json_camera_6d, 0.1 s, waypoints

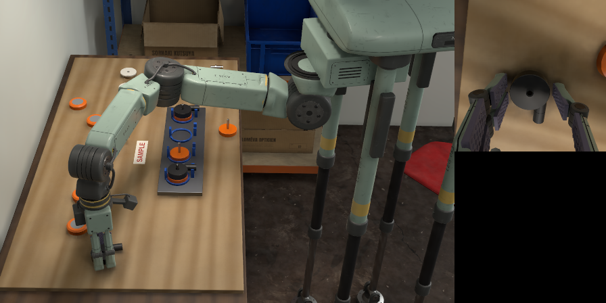R -274 217 1511, -2 79 61, -29 -59 75, 58. Base. Camera 1932, 2 -79 -61
{"arm": {"position": [-0.274, 0.217, 1.511], "rotation": [-0.956, 0.165, -0.243, -0.293, -0.589, 0.753], "gripper": 0.058}, "base": [0.000, 0.000, 0.000]}

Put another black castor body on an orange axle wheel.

{"arm": {"position": [-0.274, 0.217, 1.511], "rotation": [-0.956, 0.164, -0.243, -0.293, -0.589, 0.753], "gripper": 0.043}, "base": [0.000, 0.000, 0.000]}
